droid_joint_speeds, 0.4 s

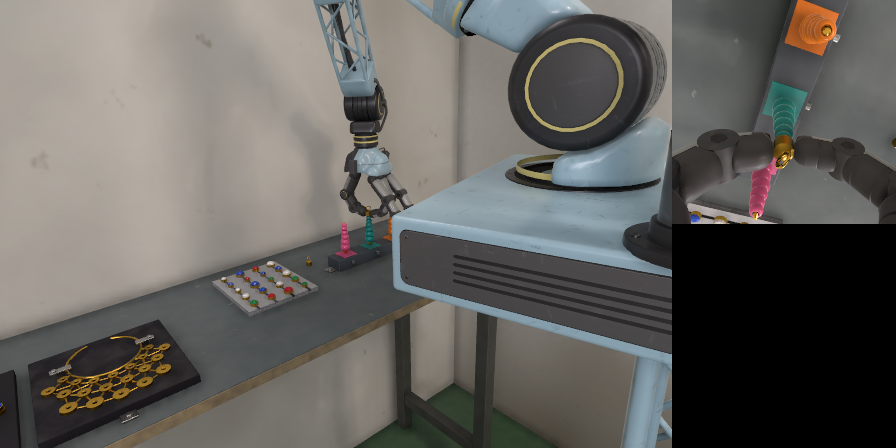R joints 1 48 -38 112 49 38 108, 590 -307 113, 1 0 -100, -100 -1 -1, 12, tips 0 -19 158, 30 113 166, 0 16 160, -30 112 167. Torso joints 610. Base. Camera -55 582 457, 62 -72 -31, -77 -63 -7

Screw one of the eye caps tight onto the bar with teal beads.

[-0.23, 0.16, -0.33, 0.01, 0.35, 0.20, 1.52, 0.95, 0.000, 0.000, 0.000, 0.000, 0.000, 0.000, 0.000, 0.000, 0.000, 0.000, 0.000, 0.000, 0.000, 0.000, 0.000, 0.000]
